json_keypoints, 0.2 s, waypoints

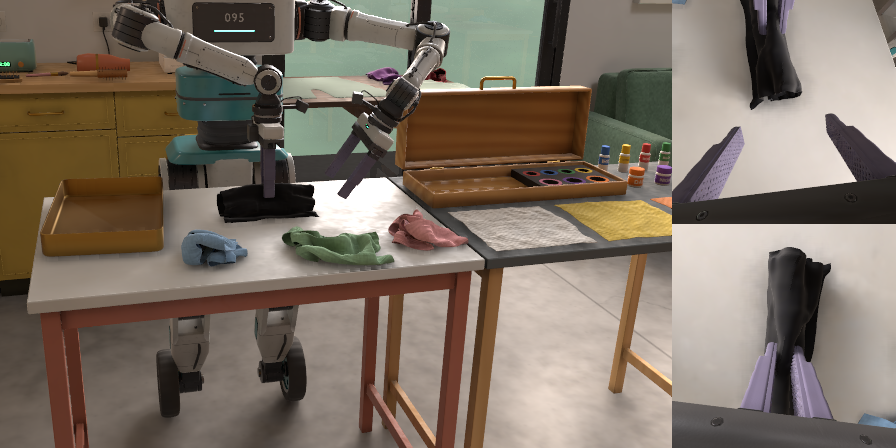R 411 33 59, 0 0 -100, 100 2 0, 17. L 413 202 71, -14 -53 -84, -98 -2 17, 100. Base. Camera 2111 -300 618, -90 27 -35, 27 96 3
{"right": {"points": [410.4, 32.6, 179.1, 392.1, 32.8, 59.0, 429.4, 33.6, 59.1]}, "left": {"points": [429.1, 266.3, 171.5, 353.5, 201.5, 81.6, 471.6, 203.4, 60.9]}, "base": [0.0, 0.0, 0.000]}

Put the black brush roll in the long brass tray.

{"right": {"points": [411.2, 32.5, 183.0, 394.4, 32.9, 63.1, 427.1, 33.5, 63.0]}, "left": {"points": [430.0, 266.8, 172.1, 354.4, 202.0, 82.2, 472.6, 203.9, 61.6]}}
